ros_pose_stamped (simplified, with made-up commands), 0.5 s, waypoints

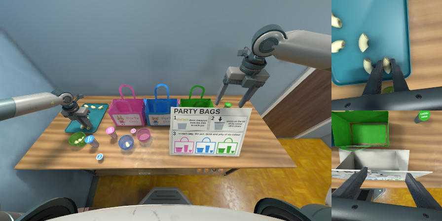R 501 -296 290, 0 0 -100, -14 -99 0, 96. L 550 529 21, -1 1 -100, 0 -100 -1, 20. Base. Head 0 49. Camera 134 1 658, 66 0 -75, 0 -100 0
right_pose: {position: {x: 0.5014, y: -0.2956, z: 0.2901}, orientation: {x: 0.997, y: -0.072, z: 0.002, w: 0.000}}
right_gripper: {position: 0.0962}
left_pose: {position: {x: 0.5503, y: 0.5290, z: 0.0207}, orientation: {x: -1.000, y: 0.001, z: 0.005, w: 0.003}}
left_gripper: {position: 0.0202}
base: {forward: 0.0000, left: 0.0000, turn_left: 0.000}
head: {pan: 0.001, tilt: 0.849}

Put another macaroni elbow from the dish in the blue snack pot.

right_pose: {position: {x: 0.5015, y: -0.2962, z: 0.2896}, orientation: {x: 0.998, y: -0.068, z: 0.004, w: 0.000}}
left_pose: {position: {x: 0.5404, y: 0.5090, z: 0.0907}, orientation: {x: -1.000, y: 0.001, z: 0.003, w: 0.003}}
left_gripper: {position: 0.0171}
base: {forward: -0.0001, left: 0.0002, turn_left: 0.000}
